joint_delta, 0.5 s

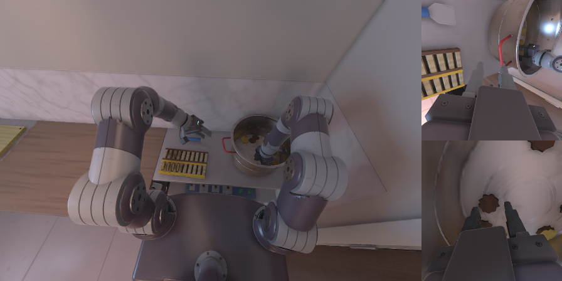R joints 8 33 38 98 1 11 -117, 393 -234 841, 0 0 -100, 95 31 0, 47. L joints 2 0 55 88 58 46 -54, 430 66 1025, 13 -61 -79, -17 -79 58, 31. Torso joints 752. Base. Camera 12 6 1615, 55 5 -83, 9 -100 0

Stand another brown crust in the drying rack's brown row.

R502496502506499498499510 L492512497470547543480500 B500500500
